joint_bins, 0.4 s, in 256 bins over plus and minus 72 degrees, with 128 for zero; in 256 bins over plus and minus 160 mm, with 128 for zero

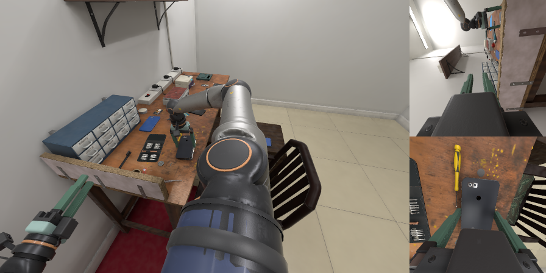R joints 73 89 -100 76 -89 69 -111, 293 -627 30, -10 -7 -99, -98 -14 11, 78. L joints 81 1 -116 77 -96 -28 92, 447 -248 201, 17 -99 1, 1 0 -100, 22. Torso joints 322. Camera 60 -82 591, 18 -74 -65, -97 -24 0

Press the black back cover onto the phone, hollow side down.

126 127 127 126 130 125 126 217 128 128 128 128 128 128 128 69 128
